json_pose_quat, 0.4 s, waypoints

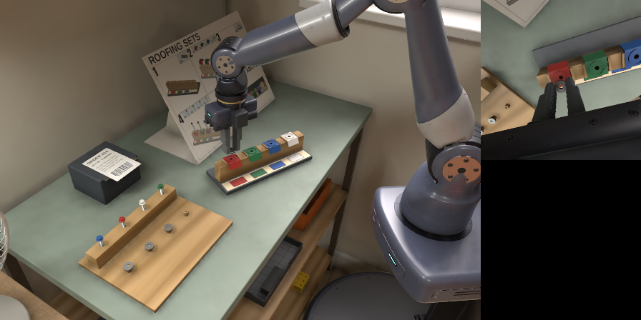R 501 -171 103, 0 0 -100, -88 -48 0, 17. Base. Camera 554 616 672, -8 -79 -61, -100 9 1
{"arm": {"position": [0.501, -0.171, 0.103], "rotation": [0.000, -0.860, 0.511, 0.001], "gripper": 0.017}, "base": [0.000, 0.000, 0.000]}

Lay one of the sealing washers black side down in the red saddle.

{"arm": {"position": [0.501, -0.173, 0.087], "gripper": 0.013}}
